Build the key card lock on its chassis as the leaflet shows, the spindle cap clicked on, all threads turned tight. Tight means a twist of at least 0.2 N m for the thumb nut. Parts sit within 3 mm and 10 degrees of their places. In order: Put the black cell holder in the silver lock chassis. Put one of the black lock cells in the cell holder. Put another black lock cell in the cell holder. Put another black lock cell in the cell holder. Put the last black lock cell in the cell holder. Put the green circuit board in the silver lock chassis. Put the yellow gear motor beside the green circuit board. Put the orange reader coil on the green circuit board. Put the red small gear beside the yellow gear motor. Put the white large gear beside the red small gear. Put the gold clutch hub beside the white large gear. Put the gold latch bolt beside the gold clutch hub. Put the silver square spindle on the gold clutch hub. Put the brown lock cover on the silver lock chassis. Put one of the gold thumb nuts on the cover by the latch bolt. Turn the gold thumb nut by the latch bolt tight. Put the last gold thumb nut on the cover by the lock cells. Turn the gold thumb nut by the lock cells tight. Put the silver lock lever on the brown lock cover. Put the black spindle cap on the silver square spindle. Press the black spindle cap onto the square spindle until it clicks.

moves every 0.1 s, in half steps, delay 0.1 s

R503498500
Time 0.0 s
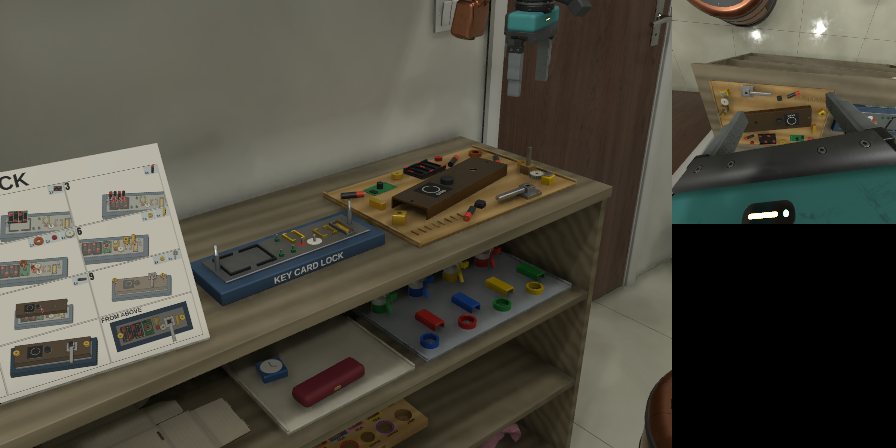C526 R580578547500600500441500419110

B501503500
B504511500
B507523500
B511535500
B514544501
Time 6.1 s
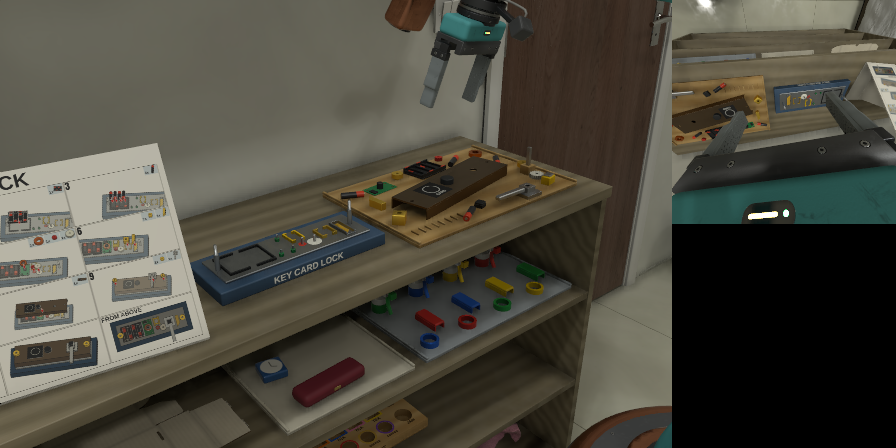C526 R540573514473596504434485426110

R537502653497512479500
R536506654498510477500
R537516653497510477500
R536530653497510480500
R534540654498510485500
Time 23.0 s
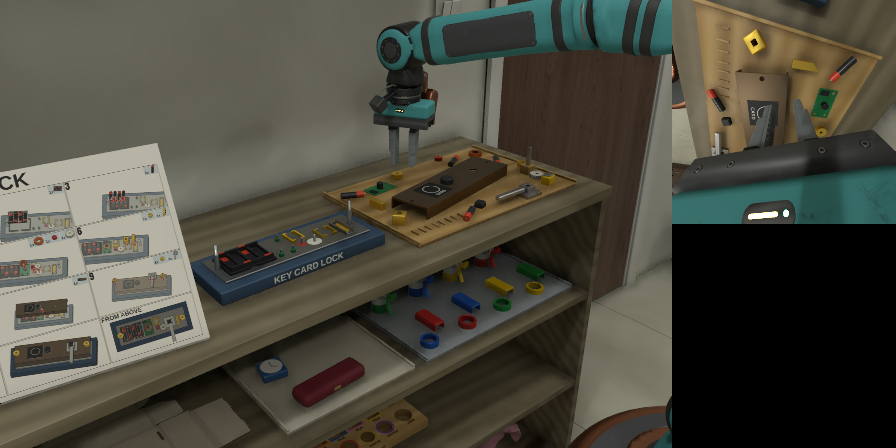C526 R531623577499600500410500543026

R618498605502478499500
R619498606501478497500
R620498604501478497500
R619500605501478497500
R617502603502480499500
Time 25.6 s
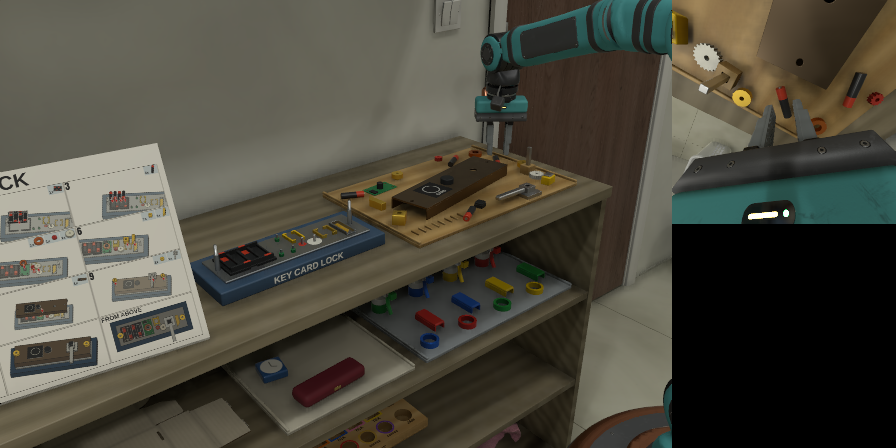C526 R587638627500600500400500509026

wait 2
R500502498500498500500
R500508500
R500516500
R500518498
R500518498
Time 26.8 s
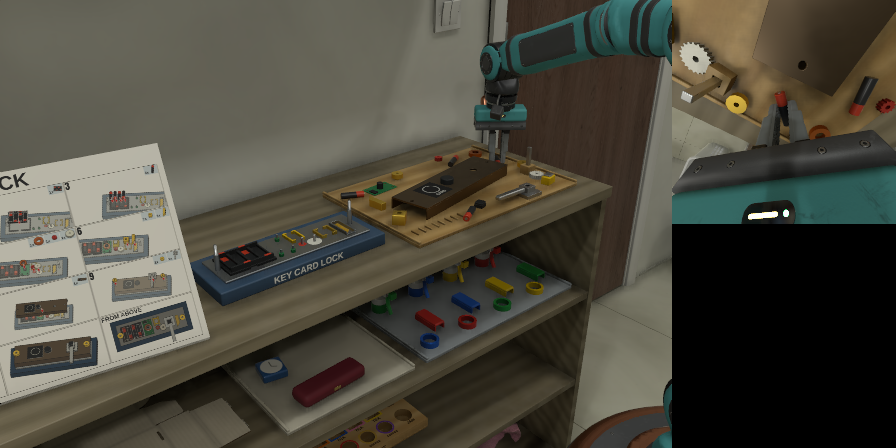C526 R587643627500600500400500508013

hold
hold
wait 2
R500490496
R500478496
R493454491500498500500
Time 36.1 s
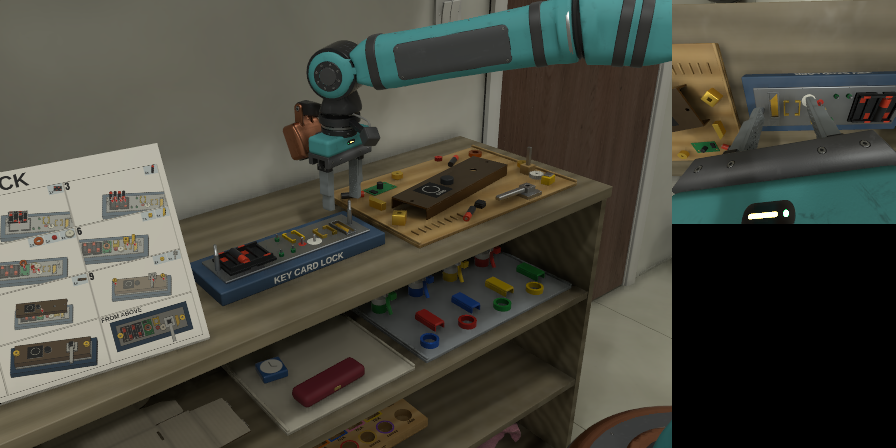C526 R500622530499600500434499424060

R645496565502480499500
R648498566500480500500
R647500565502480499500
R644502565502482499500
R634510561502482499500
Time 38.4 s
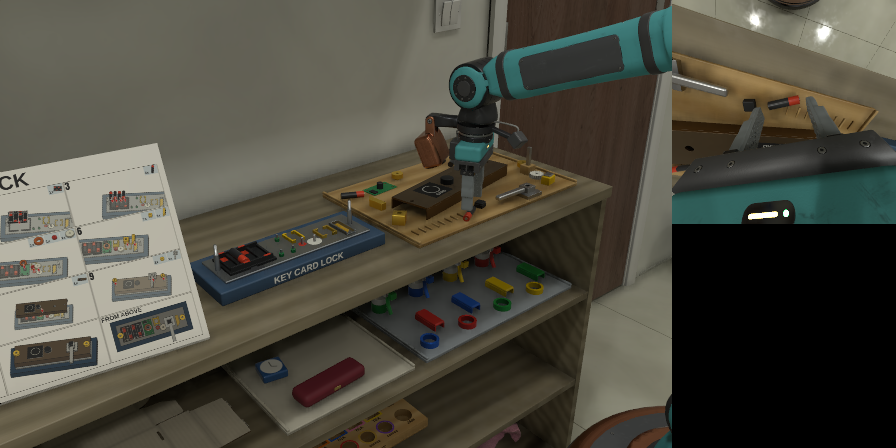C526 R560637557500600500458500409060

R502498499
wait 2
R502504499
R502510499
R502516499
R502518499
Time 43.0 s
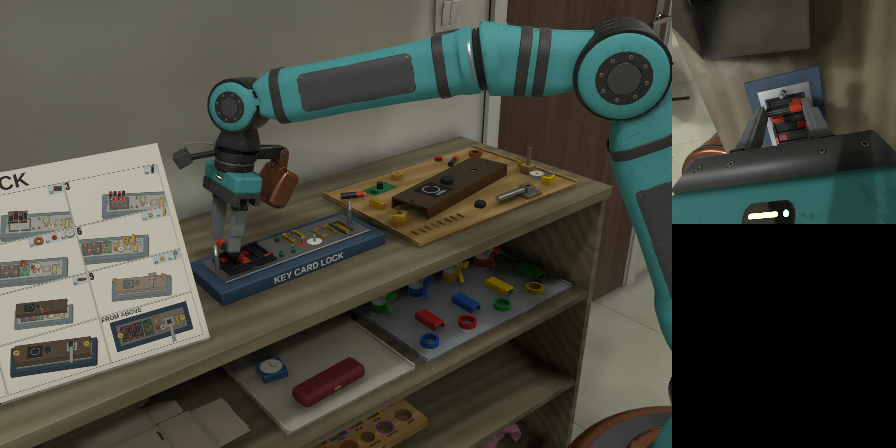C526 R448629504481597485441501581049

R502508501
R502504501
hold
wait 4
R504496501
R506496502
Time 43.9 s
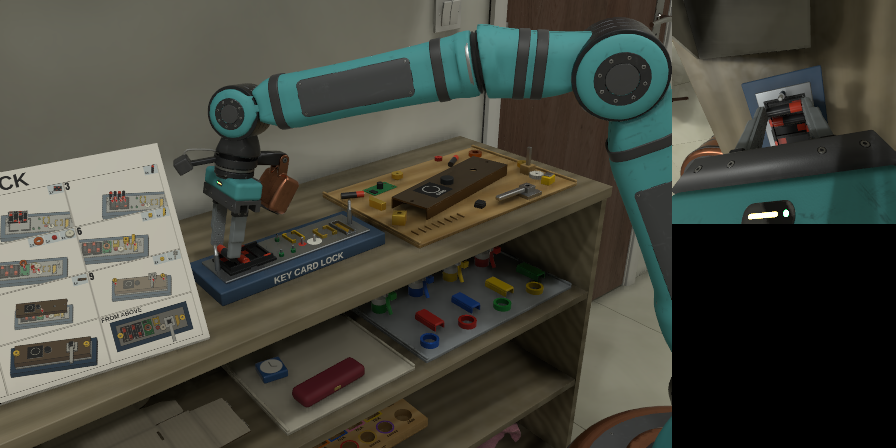C526 R448632504481597485441500581049

hold
hold
hold
R503500500
R503502500
R503504500
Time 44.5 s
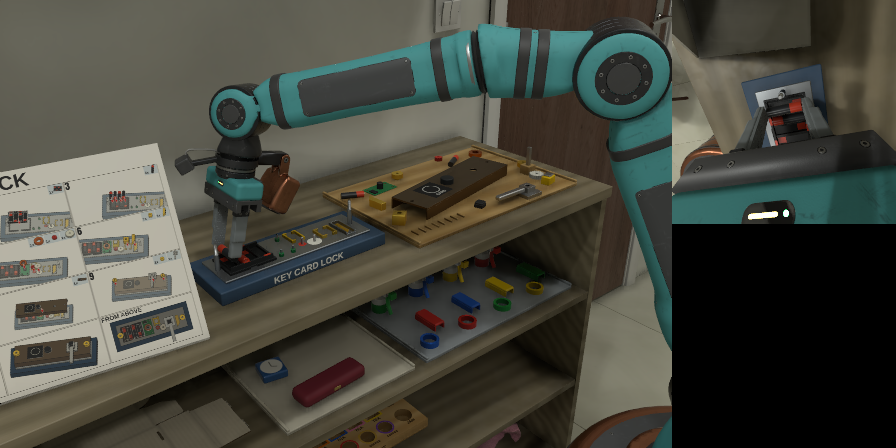C526 R448632504481597485441500581049

R502502501500502500500
R502502501
R503504500500502500500
R503508500
R503510500
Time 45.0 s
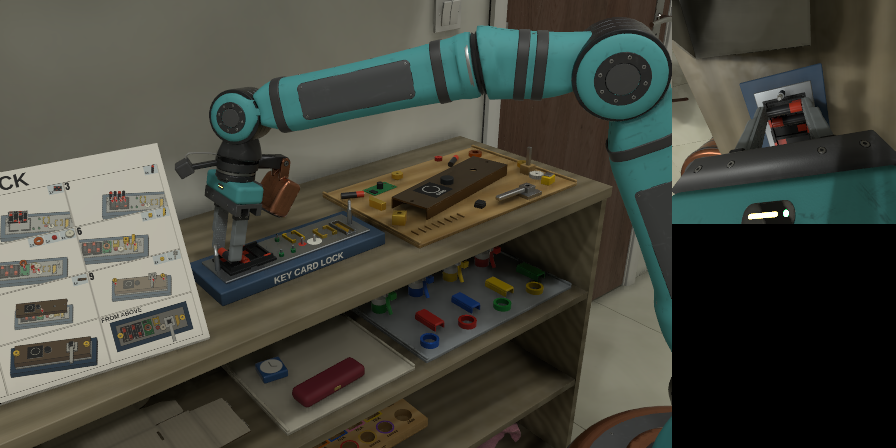C526 R448633504481597486442500581049

R502510501
R502512501
R502516501
R502518501
hold
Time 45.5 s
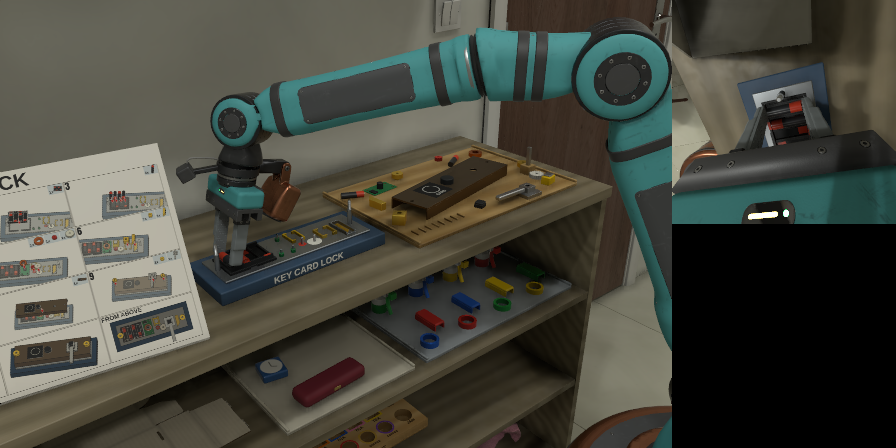C526 R448635504480597486442500581049

hold
R502506501
R503500500
hold
R503498500
hold
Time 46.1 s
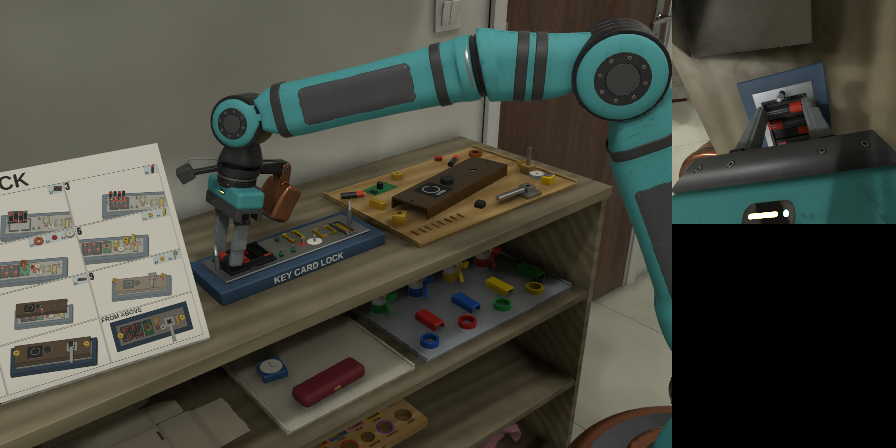C526 R448635504481597486442500581049

hold
R502498501500500500510
R502498501500500500509
hold
R503498500
R503494500
R503484500
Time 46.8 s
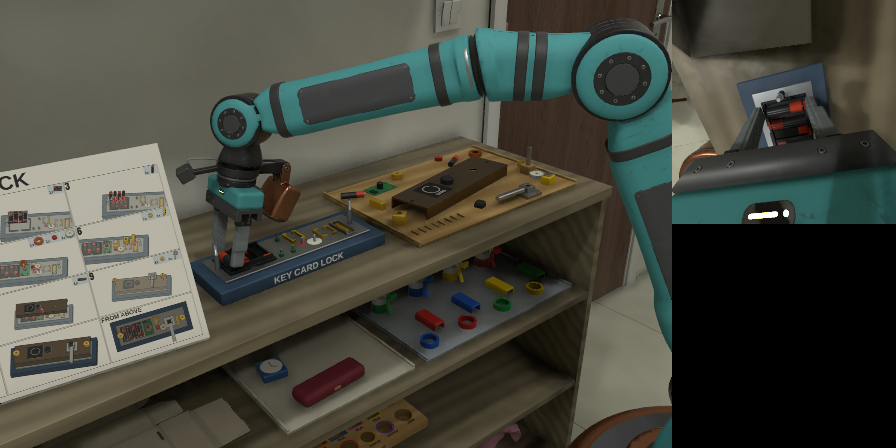C526 R448635504481597486442500581058

R504464501
R505442503
R513432512500504500504
R526440526498506499500
R547458548497512498500
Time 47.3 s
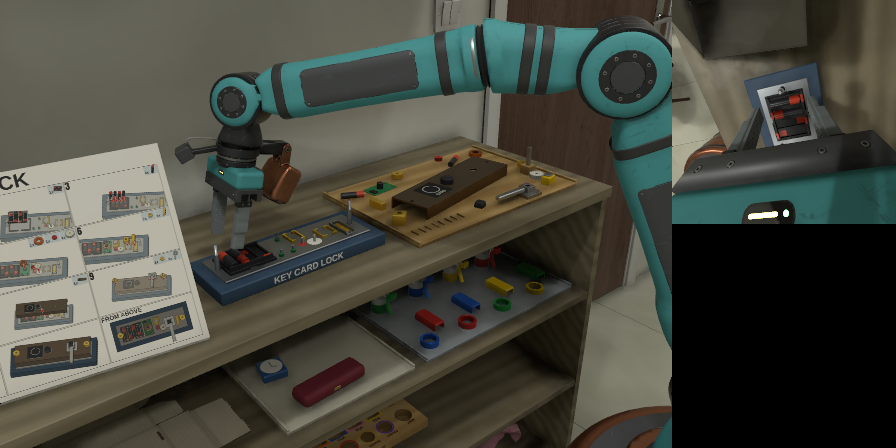C526 R449626505481597486443500582062

R568478574497516498500
R587490593498522496500
R599494606497524493500
R604498612498526492500
R605498615500526491500
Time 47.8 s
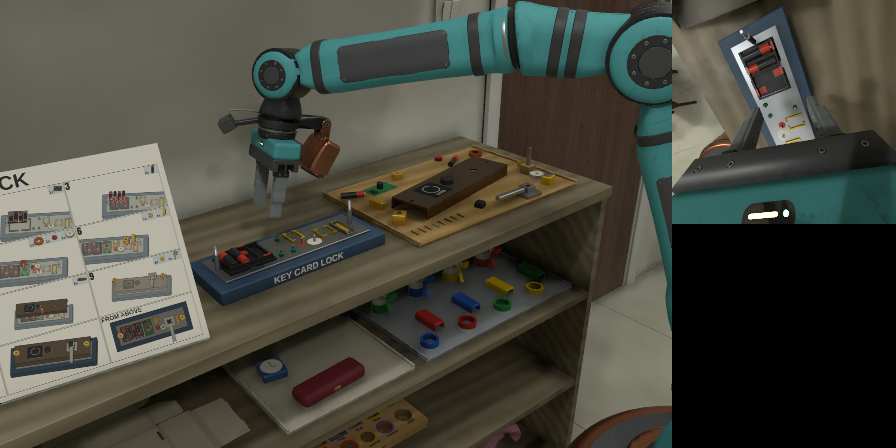C526 R466622524482597486456504590062

R607498616502526492500
R608498614502526490500
R607498614502526488500
R606498614502526488500
R605498616503526488500
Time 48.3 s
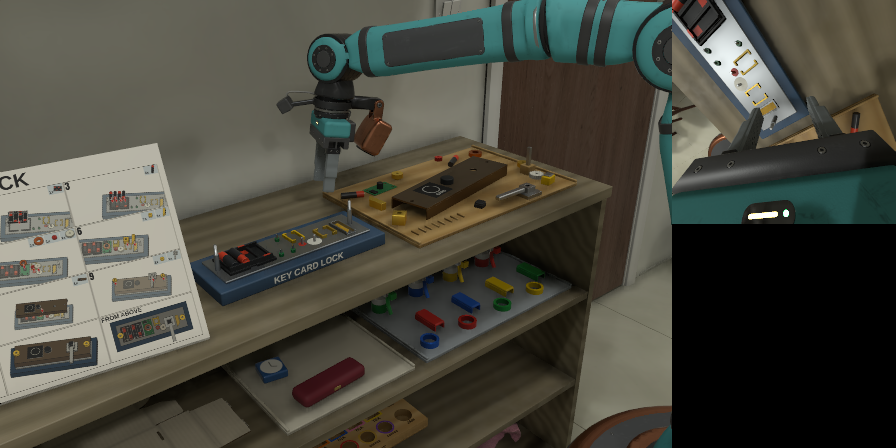C526 R491622551486599490476507597062

R607500614505526487500
R607500615506528487500
R607498614506528489500
R606498614505528488500
R607498615506526490500
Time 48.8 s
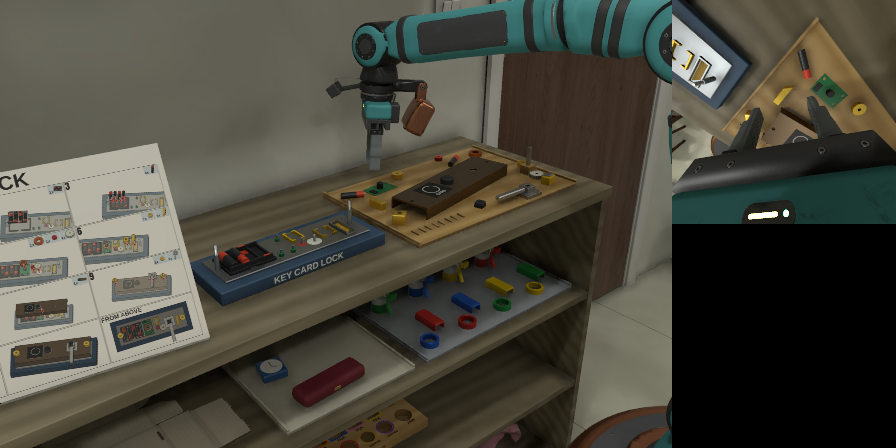C526 R515622577493600495498505600062

R604498616506526490500
R605496613506526492500
R604498614505528494500
R605498613505528493500
R603500612503526495500
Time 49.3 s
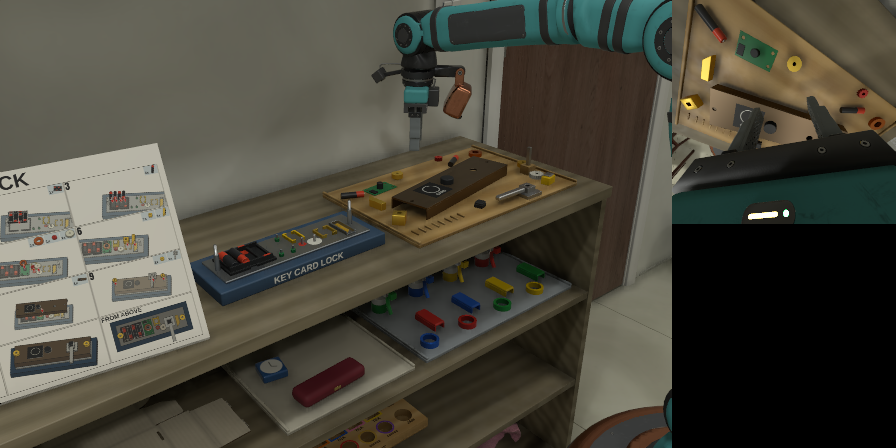C526 R539622604498600499520502598062

R600506611502526498500
R591516600501524498500
R578528583501520497500
R555538559502514499500
R535544536502508499500
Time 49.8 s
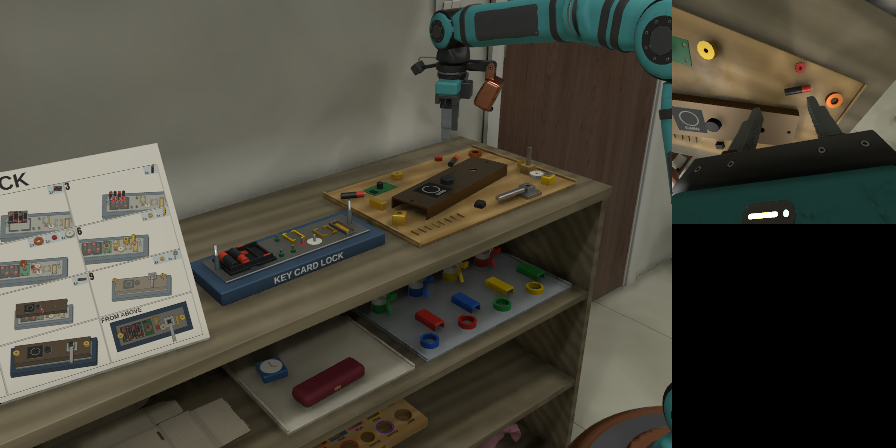C526 R560626627500600499537501593062

R517542519502504499500
R507538506
R503530501
R501522497
R501514497
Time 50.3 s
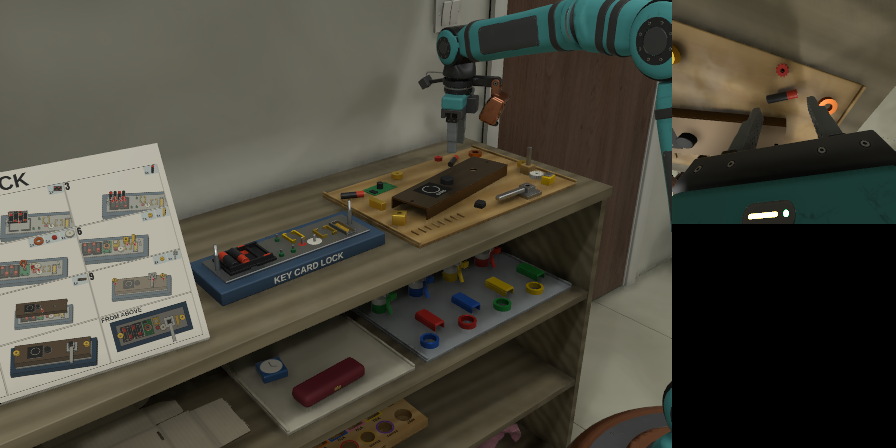C526 R563635631500600500540500592062

R499506498
hold
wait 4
R498498494
hold
hold
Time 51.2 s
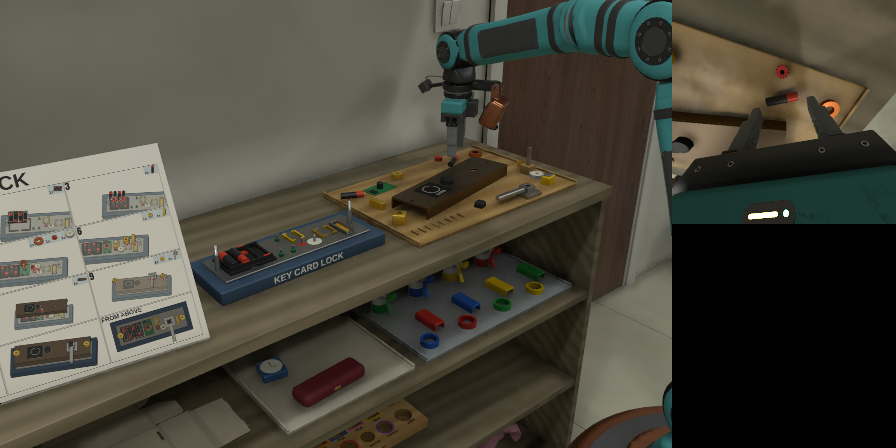C526 R563637631500600500540500592062

hold
R499502498
R498508496500502500500
R498514496
R500518496
R501518497
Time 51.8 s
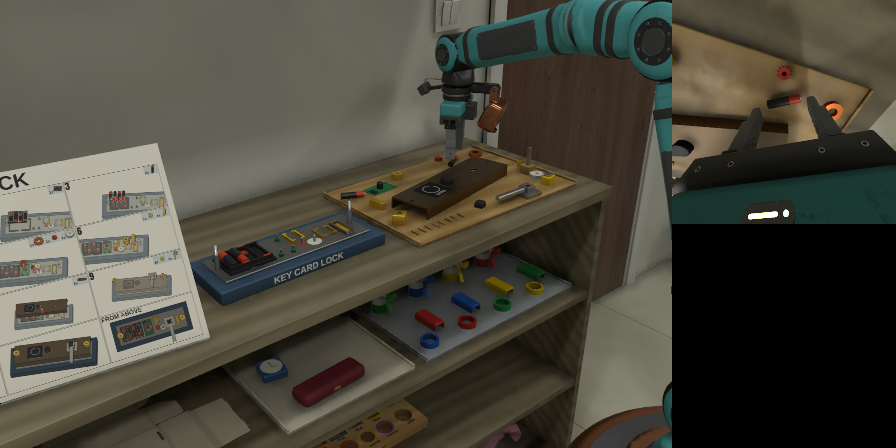C526 R563639630500600500541500591062

R501514497500500500497
R499506498
R499500498500500500479
hold
hold
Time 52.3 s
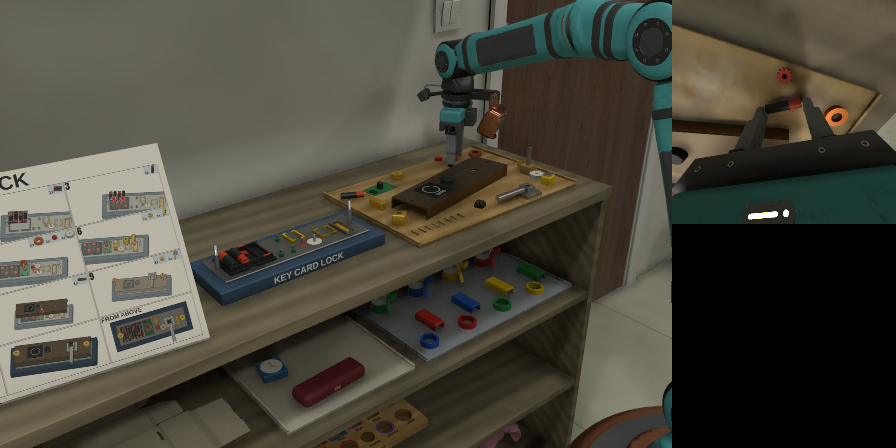C526 R563642630500600499541500591049

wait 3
R501496497
R501490497
R500480496
R494458492502498499500
R486436482502496499500
R467422460500490500500
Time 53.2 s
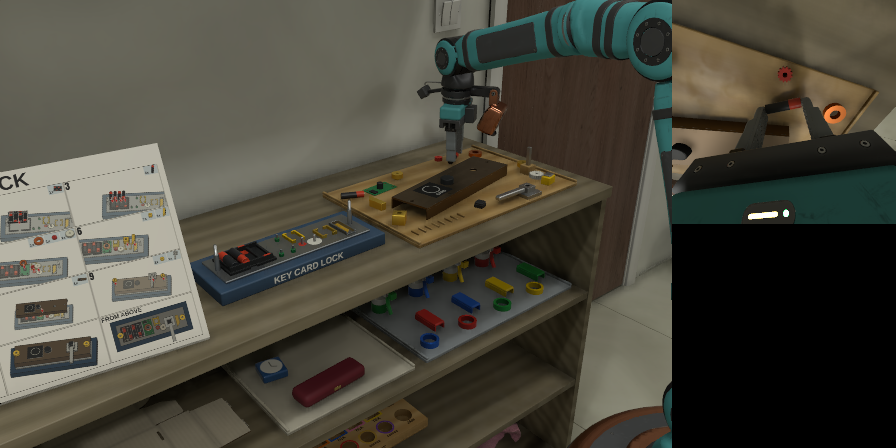C526 R562639630500600500540500591049

R447422438500484500500
R425438414500478500500
R412456397500476500500
R405474388499474503500
R402488385499472502500
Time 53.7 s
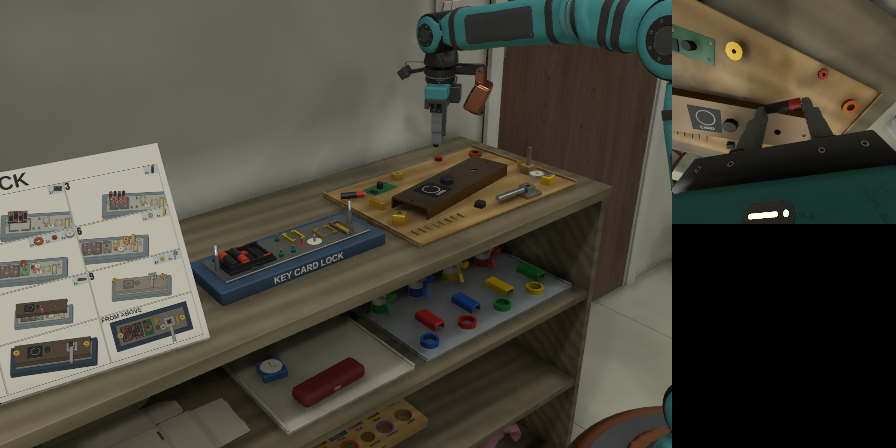C526 R549624615501600500528499596049

R401496385499470502500
R399498384500470500500
R400498386500472500500
R400498386500472500500
R401498386498472502500
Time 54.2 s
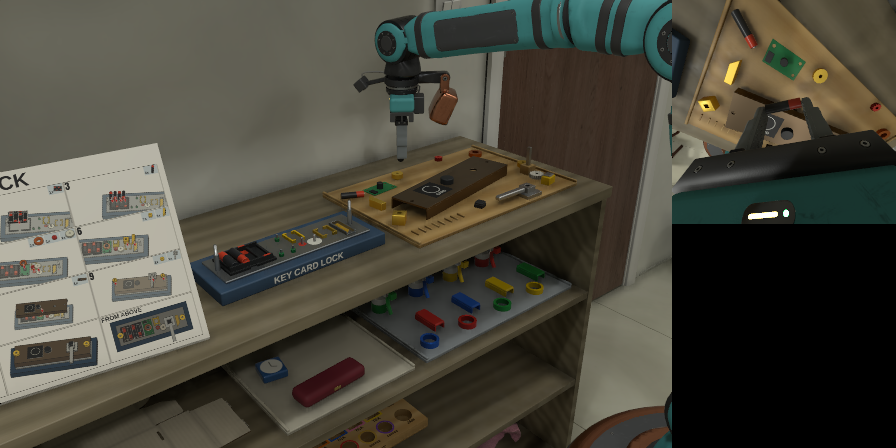C526 R526623589501600501506499600049

R400498383498472502500
R402498385498472502500
R400498386500472502500
R401500387500470502500
R400500386498470500500
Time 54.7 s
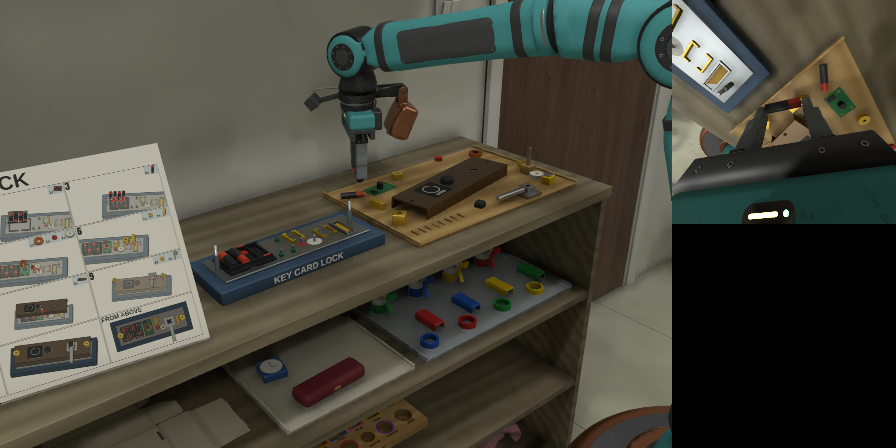C526 R503623563500600501483500599049

R400500386498472500500
R400498386498472501500
R402498387499472502500
R401500387499472502500
R401502389499472502500
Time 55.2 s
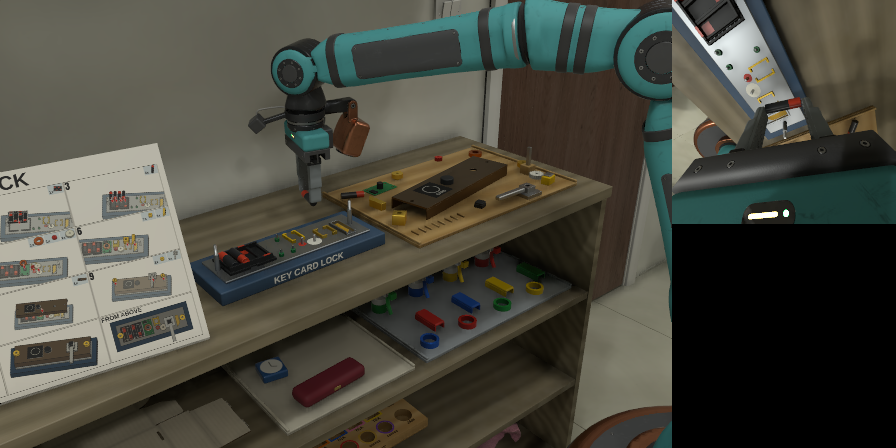C526 R480623537501600500461500592049

R408506394499474502500
R423512411499478502500
R438520429497482501500
R460524455497488501500
R478524475
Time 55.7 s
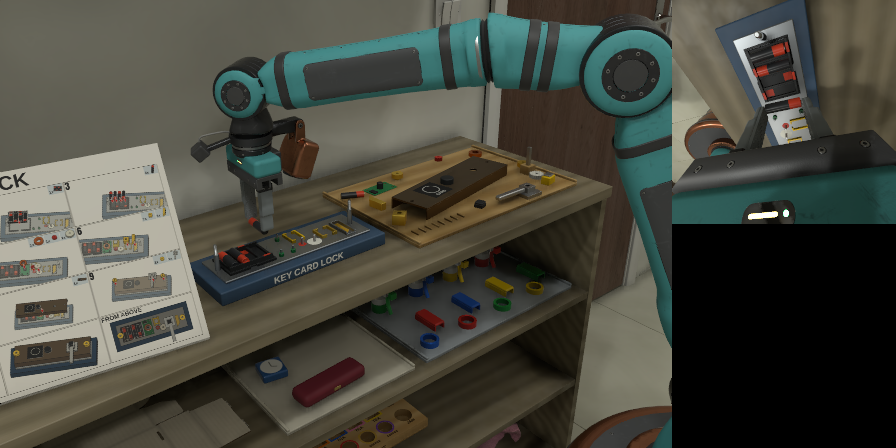C526 R460625514500600501444500583049

R492520490500496500500
R499518494
R501516498
R502510501
R503504502
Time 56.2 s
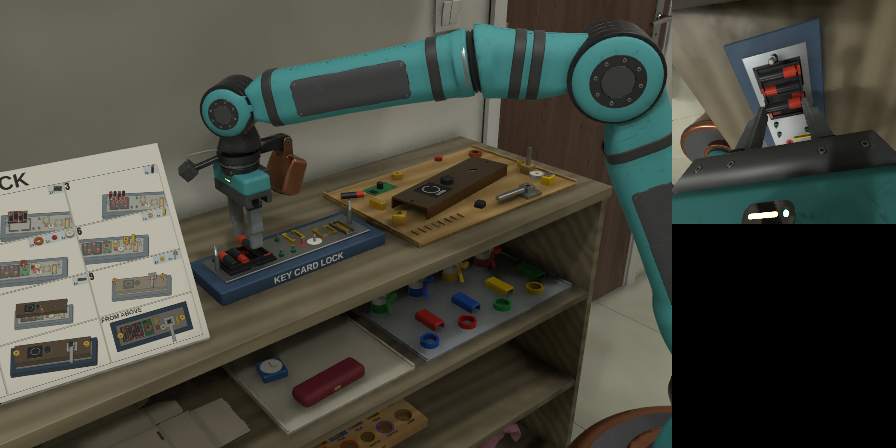C526 R457631510501600500441500581049

hold
hold
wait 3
R503498502
R505498504
hold
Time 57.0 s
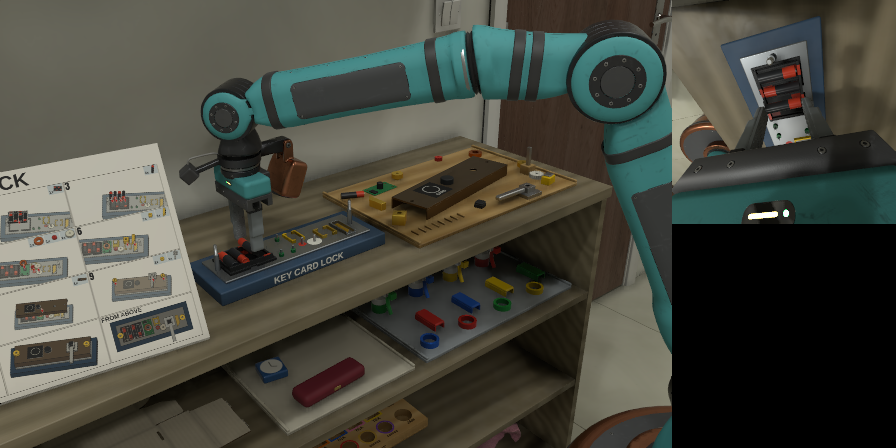C526 R457632511501600500441500581049

hold
hold
R503500500
R503502500
R503504500
R502502501
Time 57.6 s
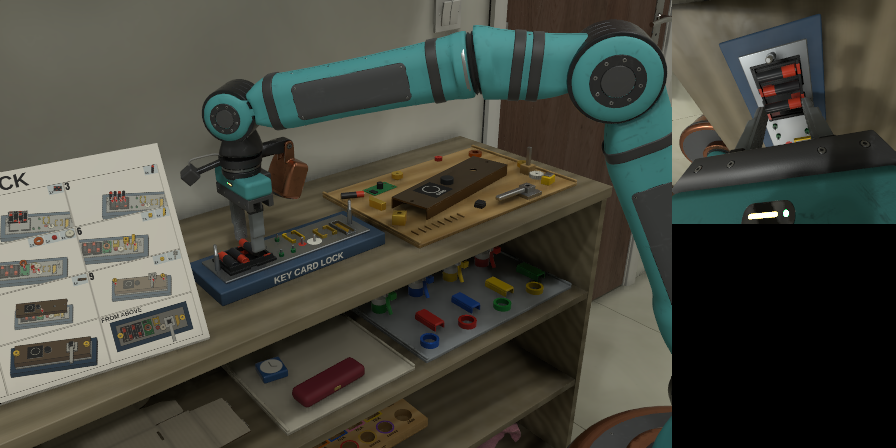C526 R457633511501600500441500581049

R502502501
R502504501
R503506500
R503510500
R503510500
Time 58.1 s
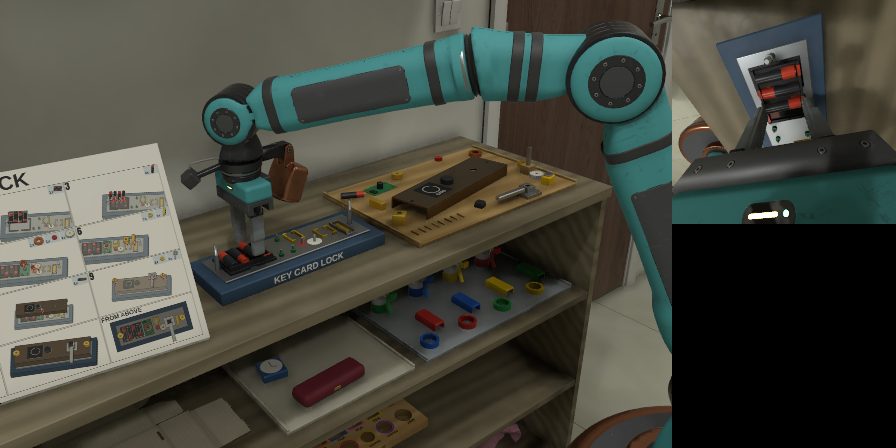C526 R457634511501600500441500581049

R503514500
R503518500
R502518501
R502516501
R502514501500500500500
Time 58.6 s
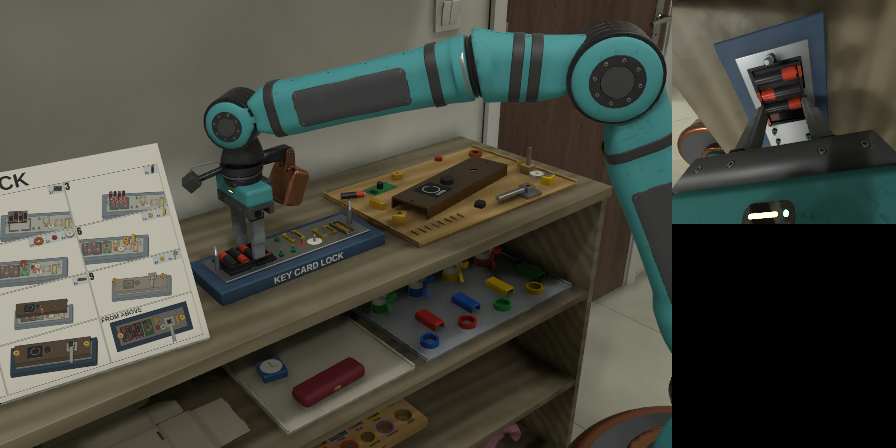C526 R457636511500600500441500581049

R502506501
R502500501
R502498501
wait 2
R504498501500500500510
R504498501500500500507
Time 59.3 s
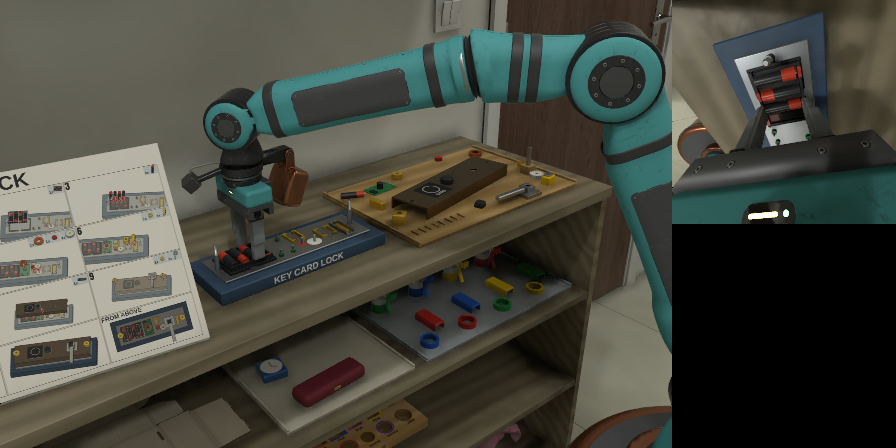C526 R457636511500600500441500581050

hold
hold
R503492500
R503482500
R502464501
R505440504
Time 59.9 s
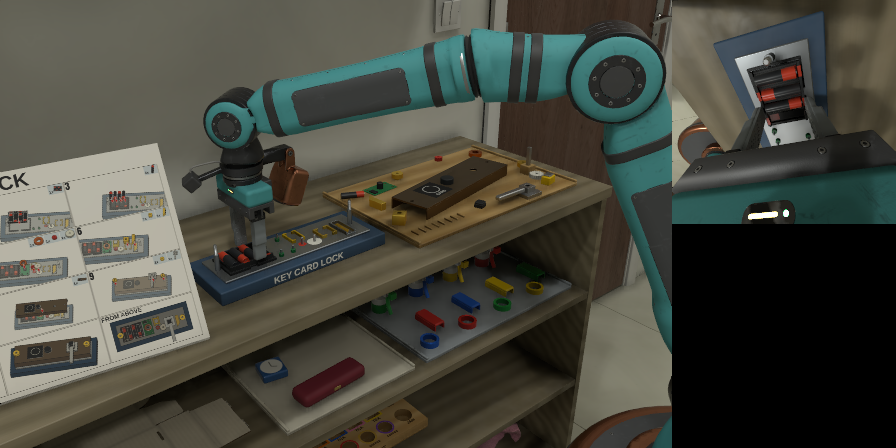C526 R457635511500600500441500581056

R511432515500494500506
R522440534500486500500
R538460560500474500500
R555478589500464500500
R569488612499454502500
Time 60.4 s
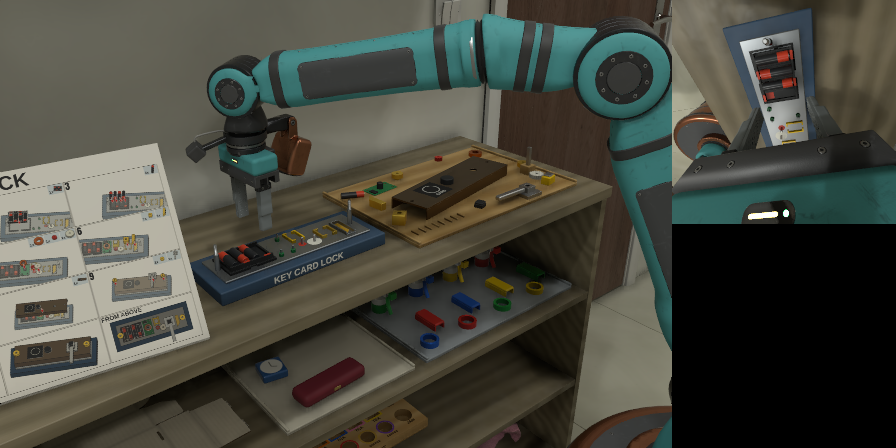C526 R460623517501600500435500576062

R578494626500448500500
R582498630500444500500
R581498631503444500500
R582498633501444502500
R582496634502444499500
